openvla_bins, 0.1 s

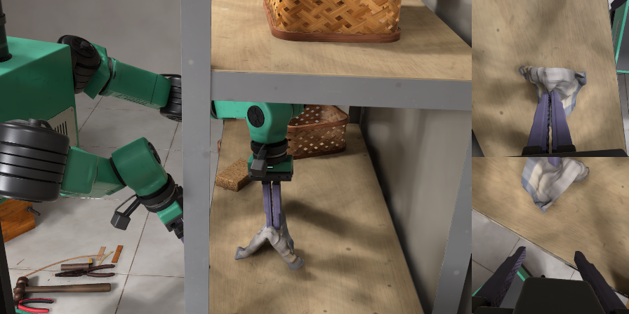R -76 177 1144, 38 74 55, 38 42 -83, 80. L 74 129 1194, 7 93 37, -98 -1 21, 3. Camera 1312, 3 -90 -44

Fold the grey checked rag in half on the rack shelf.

128 128 128 128 128 128 255 127 122 125 127 137 127 12
